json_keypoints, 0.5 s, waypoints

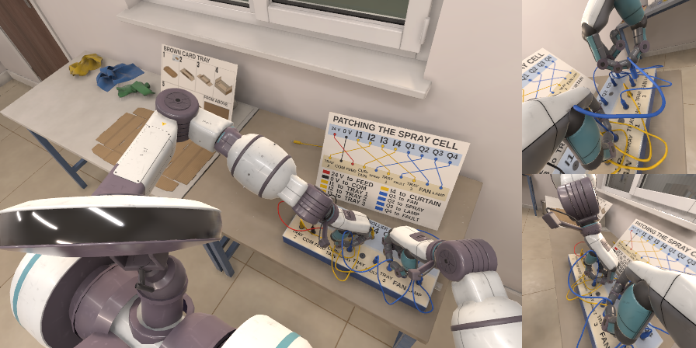R 540 -271 150, -18 15 -97, 71 70 -3, 0, tips 24 45 134, 28 65 136, 9 55 79. L 576 -144 74, -6 -1 -100, -70 71 4, 0, tips 23 -44 136, 27 -66 138, 9 -55 80. Base. Camera 85 -299 1084, 46 42 -78, 54 -83 -14
{"right": {"points": [561.3, -288.6, 266.9, 532.4, -278.0, 150.5, 546.6, -263.9, 150.0], "thumb": [24.1, 44.9, 133.7], "index": [27.8, 64.7, 135.6], "middle": [8.9, 55.1, 78.7]}, "left": {"points": [583.4, -143.4, 193.8, 568.8, -137.0, 74.4, 582.9, -151.2, 73.6], "thumb": [23.2, -43.8, 135.8], "index": [27.4, -65.6, 137.6], "middle": [8.9, -55.0, 80.5]}, "base": [0.0, 0.0, 0.000]}

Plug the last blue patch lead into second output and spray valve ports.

{"right": {"points": [562.0, -288.8, 266.3, 533.0, -278.2, 149.9, 547.3, -264.1, 149.4], "thumb": [24.1, 50.5, 130.6], "index": [28.6, 59.2, 132.4], "middle": [8.9, 55.1, 78.6]}, "left": {"points": [583.3, -143.1, 188.3, 548.6, -116.3, 70.3, 602.1, -170.2, 66.8], "thumb": [22.8, -3.7, 153.1], "index": [21.1, -107.6, 154.8], "middle": [8.0, -54.3, 95.7]}, "base": [0.1, 0.0, 0.000]}
